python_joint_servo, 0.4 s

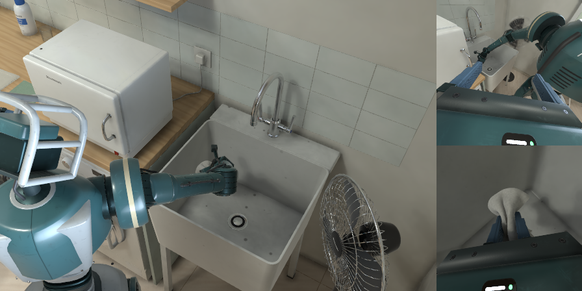R joints 31 60 -69 53 -50 22 -63, 477 -521 187, 56 15 -82, 26 -96 0, 25. L joints 48 33 -15 121 -59 86 -30, 319 70 709, -27 -91 -32, -95 30 -5, 110. Torso joints 472. Camera -669 -254 1613, 66 -18 -73, -24 -97 2
right.servo_j([0.542, 1.052, -1.196, 0.932, -0.868, 0.388, -1.106])
right.gripper.move(0.025)
left.servo_j([0.829, 0.572, -0.268, 2.111, -1.032, 1.496, -0.517])
left.gripper.move(0.110)
torso.move(0.472)

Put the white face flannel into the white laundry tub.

right.servo_j([0.565, 1.064, -1.242, 0.946, -0.842, 0.366, -1.094])
right.gripper.move(0.016)
left.servo_j([0.832, 0.571, -0.267, 2.112, -1.031, 1.496, -0.513])
torso.move(0.443)
